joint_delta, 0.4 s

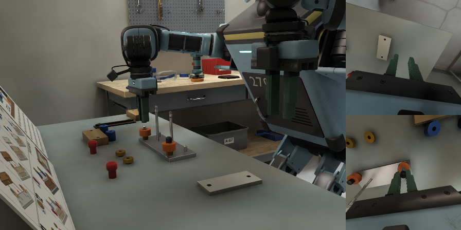R joints 130 26 -100 95 99 -83 67, 525 -101 82, 0 0 -100, 0 -100 0, 15. L joints 141 71 -95 114 -78 100 44, 442 369 168, 0 0 -100, 1 100 0, 27. Torso joints 361. Base. Camera 864 785 290, -43 -88 -21, -89 45 -5

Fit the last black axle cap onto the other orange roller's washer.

R488501495501488509500485
